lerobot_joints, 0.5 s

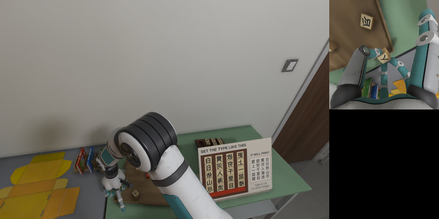R joints -38 39 105 0 36 -52, 472 328 75, 0 0 -100, 0 100 0, 28, tips 0 -21 146, 102 -33 138, 13 18 146, -13 18 146, -102 -33 138. Torso joints 693. Base. Camera 28 171 876, 80 -16 -58, -20 -98 0
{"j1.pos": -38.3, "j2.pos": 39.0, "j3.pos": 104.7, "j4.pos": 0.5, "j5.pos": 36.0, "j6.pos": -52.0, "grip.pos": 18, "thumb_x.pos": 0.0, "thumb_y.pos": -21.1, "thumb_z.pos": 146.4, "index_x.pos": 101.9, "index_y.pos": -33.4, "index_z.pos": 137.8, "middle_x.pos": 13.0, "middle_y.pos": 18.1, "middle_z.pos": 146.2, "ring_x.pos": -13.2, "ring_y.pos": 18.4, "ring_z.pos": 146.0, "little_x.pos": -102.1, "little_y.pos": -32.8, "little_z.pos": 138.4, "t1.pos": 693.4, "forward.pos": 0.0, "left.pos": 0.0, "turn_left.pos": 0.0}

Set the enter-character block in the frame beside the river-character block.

{"j1.pos": -34.3, "j2.pos": 35.2, "j3.pos": 107.8, "j4.pos": 0.2, "j5.pos": 36.6, "j6.pos": -55.5, "grip.pos": 9, "thumb_x.pos": 0.0, "thumb_y.pos": -18.9, "thumb_z.pos": 145.4, "index_x.pos": 101.4, "index_y.pos": -33.4, "index_z.pos": 138.1, "middle_x.pos": 12.2, "middle_y.pos": 16.4, "middle_z.pos": 145.4, "ring_x.pos": -12.6, "ring_y.pos": 16.8, "ring_z.pos": 145.3, "little_x.pos": -106.7, "little_y.pos": -34.5, "little_z.pos": 134.0, "t1.pos": 693.5, "forward.pos": 0.1, "left.pos": 0.0, "turn_left.pos": 0.0}
